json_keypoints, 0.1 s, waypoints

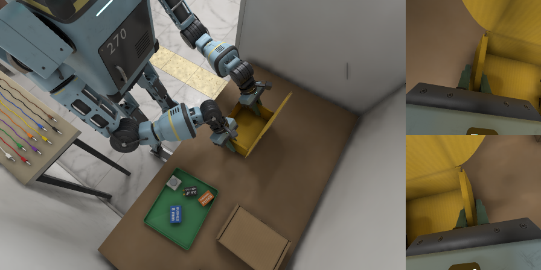R 557 -94 34, 56 -9 -82, -15 -99 0, 14. L 586 110 35, 56 -9 -82, -15 -99 1, 15. Base. Camera 608 -405 876, -21 33 -92, 89 46 -4
{"right": {"points": [489.5, -83.2, 132.7, 559.3, -76.6, 33.8, 554.2, -110.7, 33.9]}, "left": {"points": [518.9, 120.9, 133.2, 583.7, 92.6, 34.7, 589.0, 127.2, 34.5]}, "base": [0.0, 0.0, 0.000]}

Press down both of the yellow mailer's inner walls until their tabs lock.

{"right": {"points": [486.4, -86.6, 128.9, 557.1, -81.0, 30.7, 552.1, -114.3, 30.9]}, "left": {"points": [517.3, 124.9, 128.8, 583.3, 98.0, 30.7, 588.0, 131.7, 30.6]}, "base": [-0.2, 0.1, 0.000]}
